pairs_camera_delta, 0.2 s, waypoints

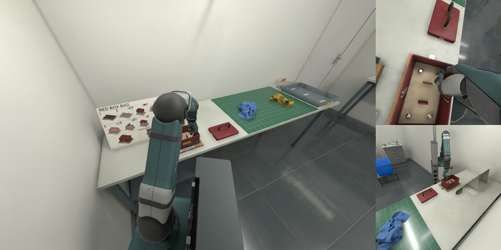R -10 56 878, -60 56 58, 79 51 33, 0, tips 33 78 95, 29 110 121, 5 41 64. Base. Head -83 41. Camera 723, 0 -75 -66

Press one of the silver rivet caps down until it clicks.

position x=+0 y=+5 z=+5 rotation rx=+0.1 ry=+0.1 rz=+0.0 thumb thumb_x=+1 thumb_y=+0 thumb_z=+0 index index_x=+0 index_y=+0 index_z=+0 middle middle_x=+0 middle_y=+0 middle_z=+0 | base forward=+0 left=+0 turn_left=+0.0
